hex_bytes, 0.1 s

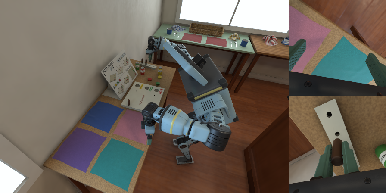R 84 844 1475, 0 100 0, -59 0 -81, 17. L 45 776 485, 0 100 0, 4 0 -100, 110. Base. Camera 1749, 2 69 72, 100 -3 0

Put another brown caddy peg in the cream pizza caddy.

86089E7587FD8007E3FF5800800800800800800000800800800
